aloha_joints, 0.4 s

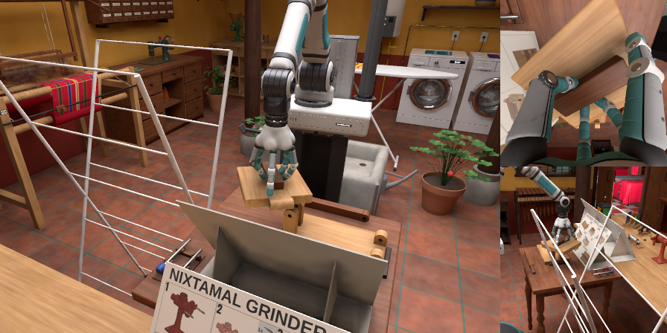R joints 2 20 112 0 47 -120, 545 -16 205, 0 0 -100, -47 88 0, 38, tips 0 -27 146, 93 -30 144, 14 22 145, -14 22 145, -91 -29 144. Torso joints 719. Base. Camera 1343 195 649, -84 -30 -45, -33 94 0
[0.034, 0.357, 1.961, -0.004, 0.821, -2.094, 0.24, 0.000, -0.027, 0.146, 0.093, -0.030, 0.144, 0.014, 0.022, 0.145, -0.014, 0.022, 0.145, -0.091, -0.029, 0.144, 0.719, 0.000, 0.000, 0.000]

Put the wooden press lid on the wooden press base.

[-0.119, 0.335, 1.934, -0.001, 0.872, -2.298, 0.14, 0.000, -0.006, 0.134, 0.089, -0.029, 0.145, 0.012, 0.003, 0.137, -0.013, 0.004, 0.137, -0.089, -0.029, 0.145, 0.719, 0.000, 0.000, 0.000]
